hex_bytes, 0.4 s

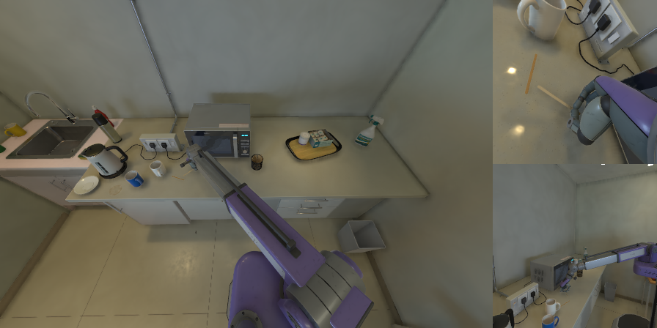R -335 860 642, 13 98 -14, -65 19 73, 0, tips 17 39 104, 20 51 101, 7 33 78, -8 29 70, -17 30 61. Base. Camera 879, 0 78 62, 100 0 0

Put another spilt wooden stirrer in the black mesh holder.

8017F47B1800800800FFF8008008008008008008018087F0800800800800800800800800800
